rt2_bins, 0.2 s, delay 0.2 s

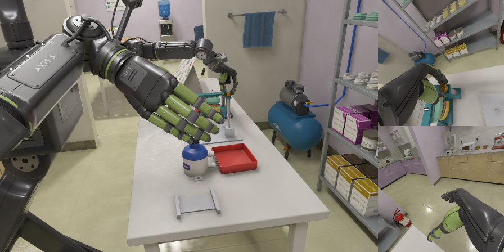R 418 -345 328, 73 18 -66, 24 -97 0, 96, tips 15 -12 123, 21 106 124, 4 106 125, -13 107 122, -28 104 102. L 650 366 122, 3 -1 -100, -91 -42 -2, 18, tips 8 -28 124, 29 -57 125, 12 -65 126, -9 -40 68, -21 -39 61. Base. Camera 355 -784 497, 9 91 -41, 99 -13 -6

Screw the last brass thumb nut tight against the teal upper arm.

0 128 128 128 128 128 128 0 128 128 128 128 128 128 128 128 128 128 128 128 128 128 128 128 128 128 128 128 128 182 135 129 128 123 124 128 121 131 128 128 128 128 128 128 128 128 128 128
